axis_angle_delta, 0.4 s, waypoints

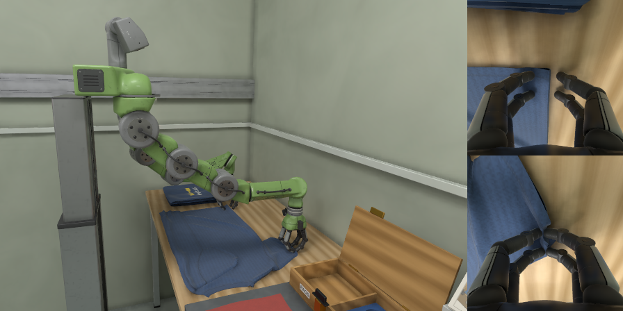R 656 -179 13, 0 0 -100, 100 2 0, 0, tips 18 -11 142, 18 5 140, -18 8 141, -18 -8 141. L 543 313 16, 0 1 -100, 100 3 0, 34, tips 19 25 146, 18 -25 146, -18 -25 146, -18 24 146. Base. Camera 38 -1196 650, 32 92 -22, 94 -33 2

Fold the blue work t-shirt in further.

right position: -0.3 0.0 0.0; rotation: -0.82 -0.55 0.15 0.1; gripper: 0.0; thumb: 0.0 1.4 -0.5; index: 0.0 -1.6 -0.7; middle: 0.0 -1.9 -0.8; ring: 0.0 2.0 -0.9
left position: -0.7 0.0 -0.2; gripper: 1.9; thumb: 0.0 -0.7 -0.1; index: 0.0 0.9 -0.1; middle: 0.0 0.9 -0.1; ring: 0.0 -1.0 -0.2
